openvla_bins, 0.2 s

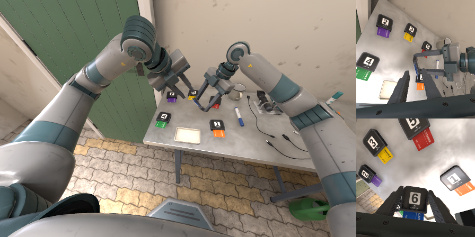R 122 -75 604, -36 62 70, 51 76 -40, 69. L 36 -109 488, 48 27 83, 80 -53 -29, 34. Camera 492, 0 -67 -74

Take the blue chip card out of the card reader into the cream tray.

132 128 124 118 132 144 118 137 130 128 125 128 126 68
